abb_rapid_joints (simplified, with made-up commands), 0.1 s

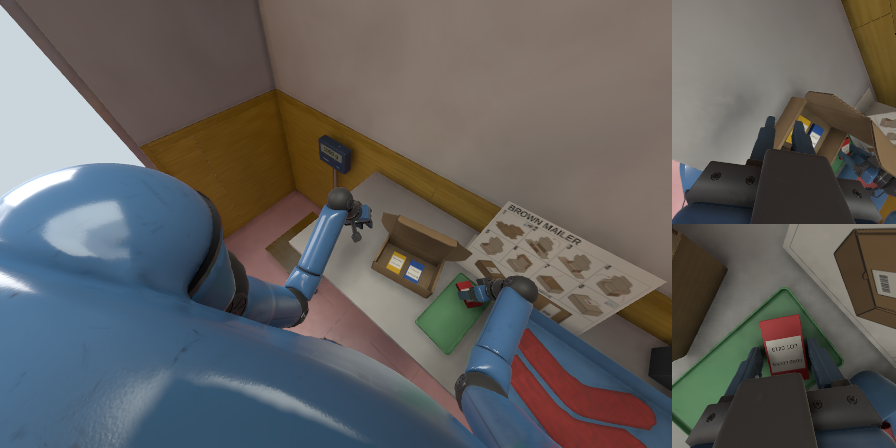R joints 10 17 76 12 -83 -52, 574 -258 28, 19 17 -97, 67 -75 0, 65. L joints 4 7 111 17 -94 25, 553 184 176, 42 -26 -87, 32 -85 41, 26. Torso joints 722. Base. Camera 92 37 856, 49 29 -82, 51 -86 0
T_ROB_R: MoveAbsJ [10.2,16.6,75.5,11.9,-82.9,-52.4], v10, fine, tool0;
T_ROB_R: g_MoveTo 65.1;
T_ROB_L: MoveAbsJ [3.9,7.4,111.2,16.7,-93.7,25.5], v10, fine, tool0;
T_ROB_L: g_MoveTo 26.1;
Set_torso [721.6];
Set_base [0.0,0.0,0.0];

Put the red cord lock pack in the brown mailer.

T_ROB_R: MoveAbsJ [10.2,16.6,75.6,11.9,-83.0,-52.4], v10, fine, tool0;
T_ROB_R: g_MoveTo 60.1;
